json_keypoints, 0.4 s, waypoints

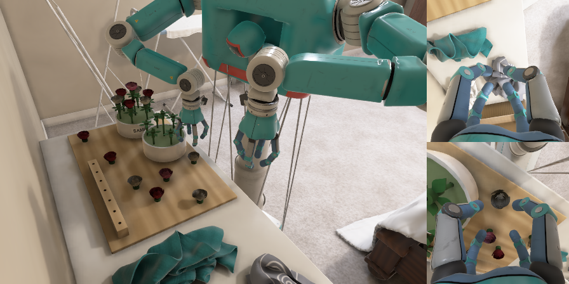R 246 -112 129, 0 0 -100, 51 86 0, 60, tips 0 -36 123, 37 0 124, 0 37 123, -36 0 123. L 390 238 310, 0 0 -100, -97 -25 1, 26, tips 0 20 123, 20 0 123, 0 -20 123, -20 0 123. Base. Camera 849 507 723, -62 -53 -58, -67 74 4
{"right": {"points": [246.5, -112.7, 249.2, 225.8, -146.4, 129.0, 266.9, -77.8, 129.3], "thumb": [0.0, -36.5, 123.0], "index": [36.9, 0.0, 123.7], "middle": [0.0, 36.9, 123.0], "ring": [-36.4, 0.0, 123.3]}, "left": {"points": [390.7, 238.7, 430.5, 367.7, 232.6, 310.6, 412.6, 243.9, 310.3], "thumb": [0.0, 20.1, 123.3], "index": [20.4, 0.0, 122.8], "middle": [0.0, -19.7, 123.3], "ring": [-19.8, 0.0, 123.2]}, "base": [0.0, 0.0, 0.000]}

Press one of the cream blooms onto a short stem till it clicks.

{"right": {"points": [243.0, -108.0, 205.8, 222.3, -141.8, 85.7, 263.1, -72.9, 85.9], "thumb": [0.0, -36.7, 123.4], "index": [37.0, 0.0, 123.6], "middle": [0.0, 36.9, 123.4], "ring": [-36.5, 0.0, 123.2]}, "left": {"points": [390.7, 238.6, 430.4, 367.5, 232.4, 310.6, 412.7, 243.8, 310.3], "thumb": [0.0, 19.7, 123.4], "middle": [0.0, -20.0, 123.4], "ring": [-19.5, 0.0, 122.8]}}
